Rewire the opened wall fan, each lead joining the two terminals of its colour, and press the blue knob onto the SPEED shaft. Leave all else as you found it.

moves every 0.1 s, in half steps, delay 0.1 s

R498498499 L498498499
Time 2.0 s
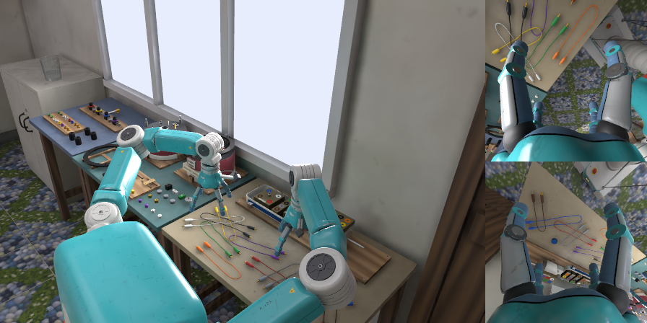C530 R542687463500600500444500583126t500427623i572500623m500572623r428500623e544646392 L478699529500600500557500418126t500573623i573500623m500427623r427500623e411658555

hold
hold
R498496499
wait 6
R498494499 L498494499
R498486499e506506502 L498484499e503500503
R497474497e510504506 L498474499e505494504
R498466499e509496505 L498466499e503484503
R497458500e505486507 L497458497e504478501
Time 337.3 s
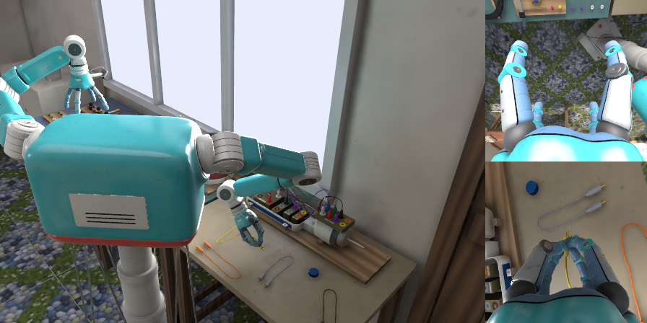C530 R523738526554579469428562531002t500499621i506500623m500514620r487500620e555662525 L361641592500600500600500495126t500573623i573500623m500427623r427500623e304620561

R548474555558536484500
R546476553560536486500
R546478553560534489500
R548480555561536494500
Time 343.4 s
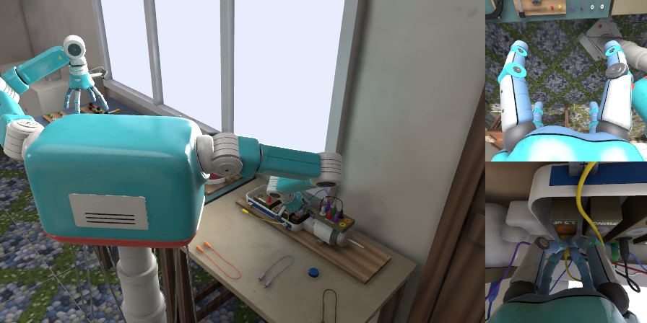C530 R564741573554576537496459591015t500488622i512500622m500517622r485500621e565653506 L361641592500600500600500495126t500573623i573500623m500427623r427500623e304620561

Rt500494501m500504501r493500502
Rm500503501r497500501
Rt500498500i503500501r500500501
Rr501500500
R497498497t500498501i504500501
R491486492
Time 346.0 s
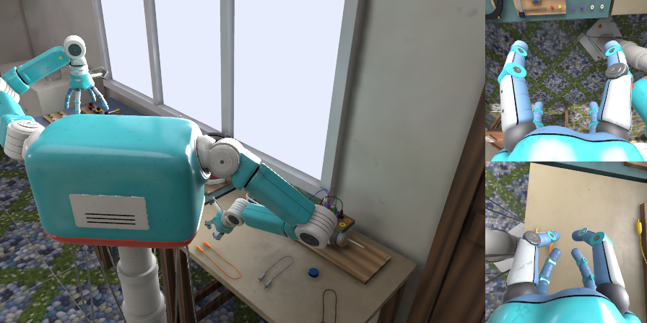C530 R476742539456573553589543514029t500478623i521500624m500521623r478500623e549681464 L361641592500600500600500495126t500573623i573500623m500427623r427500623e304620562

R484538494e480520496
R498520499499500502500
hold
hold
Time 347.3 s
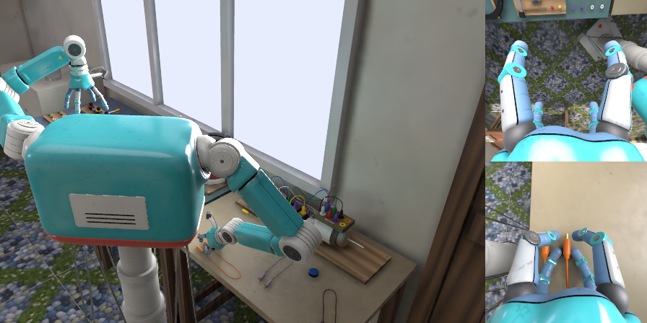C530 R472755539453570553586550510027t500478623i521500624m500519622r481500622e543687465 L361641592500600500600500495126t500573623i573500623m500427623r427500623e304620561

Rt500506500i494500500m500498501r503500501
hold
Rt500506500i494500500m500498502
Rt500506499i493500499m500504501r496500501
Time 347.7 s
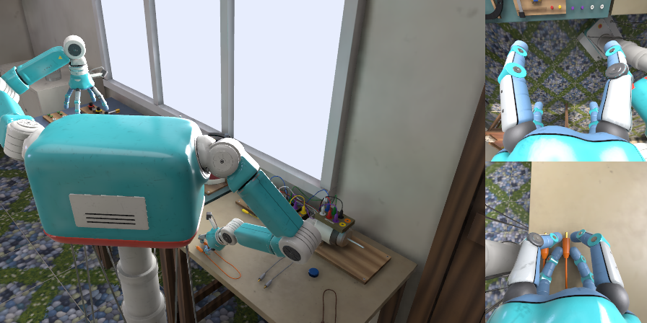C530 R472756539453571553586550510018t500484624i516500624m500515622r485500622e543687465 L361641592500600500600500495126t500573623i573500623m500427623r427500623e304620561

Rt500506499i494500499
Rt500505500i494500500m500505501
Rt500504501i495500500
Rt500504500i495500500
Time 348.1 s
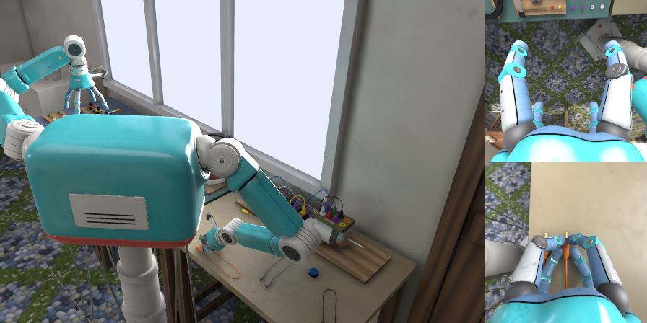C530 R472756539453571553586550510012t500490623i510500624m500516621r484500621e543687465 L361641592500600500600500495126t500573623i573500623m500427623r427500623e304620561

Rt500505500i494500500
Rt500506500i494500500
Rt500504498i494500497m500499500r501500500
Rt500509494i486500490m500491496r509500496
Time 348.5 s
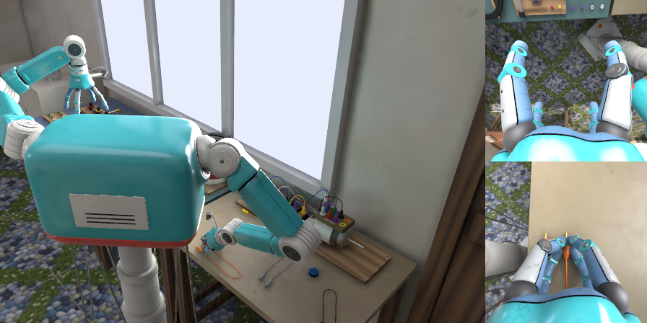C530 R472756539453571553586550510009t500493625i507500625m500516621r484500621e543687465 L361641592500600500600500495126t500573623i573500623m500427623r427500623e304620561

Rt500521483i470500473m500474483r526500483
Rt500530472i461500455m500463467r537500467
Rt500529472i461500454m500464466r537500465
Rt500527474r536500466
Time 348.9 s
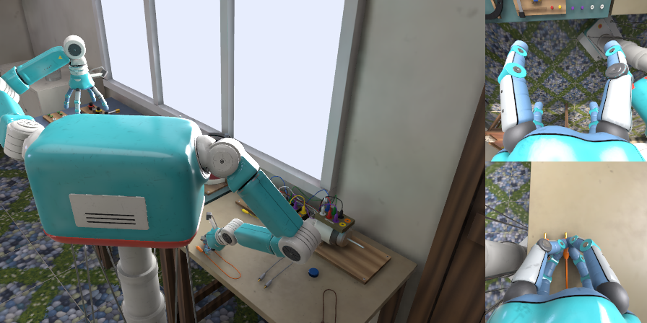C530 R472756539453570553586550510002t500497621i506500623m500513620r487500620e543687465 L361641592500600500600500495126t500573623i573500623m500427623r427500623e304620561

hold
Rm500464466
hold
R503494497
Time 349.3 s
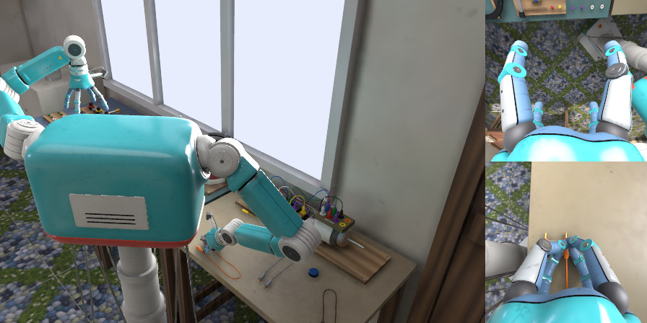C530 R472756539453570553586550510002t500497620i506500622m500513620r487500620e543687465 L361641592500600500600500495126t500573623i573500623m500427623r427500623e304620561

R503480497
R517456502502498491500t500524478i463500459m500466469r534500469
R540434506506494478500t500519484i467500469m500471478r529500478e539460504
R564428508507488464500t500518486i469500472m500473480r527500480e554444517
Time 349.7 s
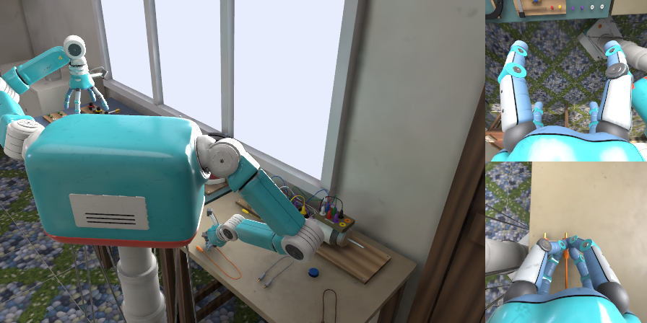C530 R476748539457573553589544512002t500498620i505500622m500513620r487500620e547682464 L361641592500600500600500495126t500573623i573500623m500427623r427500623e304620561

R585438512507484453500e559436527
R596452514506480444500e556434536
R598464516504476440500
R593470515501474440500
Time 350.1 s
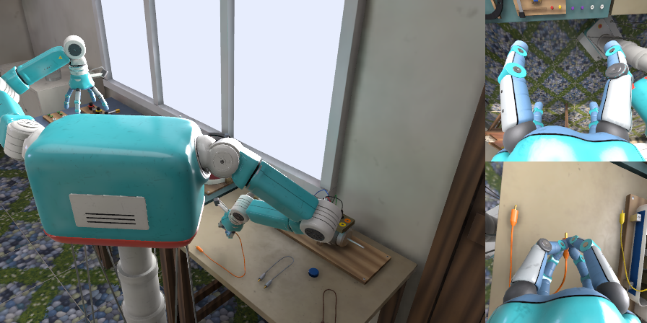C530 R496738542480583552596506527002t500497620i506500622m500513620r487500620e559668472 L361641592500600500600500495126t500573623i573500623m500427623r427500623e304620561

R589472513497474439500
R589474513494474439500
R586474514490472441500
R585476518484472442500e518458553
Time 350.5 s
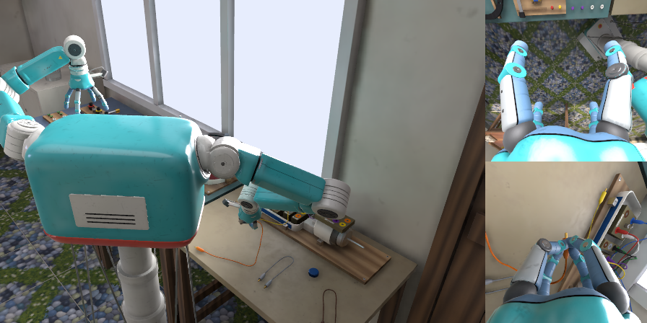C530 R516732545508588547582467546002t500497620i506500622m500513620r487500620e565658481 L361641592500600500600500495126t500573623i573500623m500427623r427500623e304620561

R585478524482472442500e512466553
R586480532479474445500e508474549
R587482541475474447500
R585486555472474447500
